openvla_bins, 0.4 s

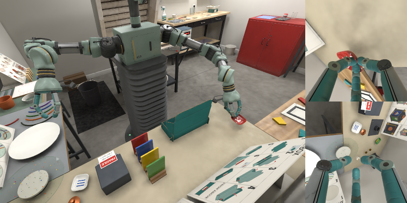R -418 53 608, 9 99 7, 1 7 -100, 25, tips 0 -21 147, 18 10 146, -18 10 147. L 474 77 847, 31 93 21, -41 -7 91, 0, tips 0 11 144, 5 -3 146, -5 -3 146. Base. Camera 1549, -7 -78 -63

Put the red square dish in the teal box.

128 128 128 128 128 128 47 128 128 128 128 128 128 128 128 128 115 88 106 126 144 143 59 128 128 128 128 128 128 128 128 128 128 128 128
